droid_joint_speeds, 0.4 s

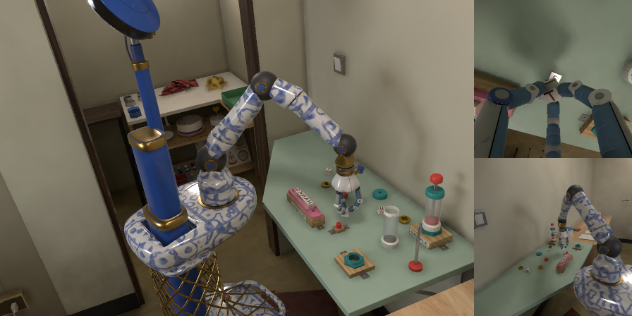R joints 38 35 -21 100 17 48 47, 340 -384 79, 1 0 -100, -42 -91 -1, 19, tips 0 -19 146, 13 8 145, -16 10 147. Torso joints 526. Camera -607 -1179 980, 48 74 -47, 79 -60 -13

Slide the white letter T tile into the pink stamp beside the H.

[-0.26, -0.29, -0.37, 0.64, 0.20, -0.26, 1.30, 0.97, 0.000, 0.000, 0.000, 0.000, 0.000, 0.000, 0.000, 0.000, 0.000, 0.002]
